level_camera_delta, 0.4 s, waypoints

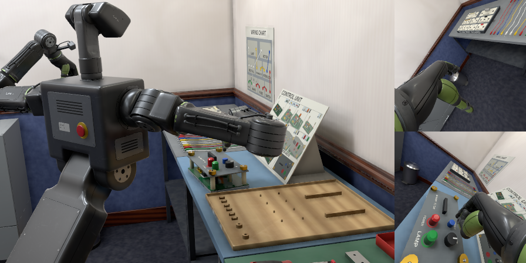R 77 457 1524, -10 94 33, -3 -34 94, 0, tips 22 45 81, 17 49 125, 6 44 75, -10 40 67, -23 39 60. L -535 258 1850, 0 100 -1, -31 -1 -95, 96, tips 15 12 123, 21 -106 124, 4 -106 125, -13 -107 122, -28 -104 102. Base. Camera 579, -1 25 97, 100 5 0

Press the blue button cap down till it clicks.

R500527501500500500500t499499499i500498500m500500500r500500500l500500500 L500501501 B500500500
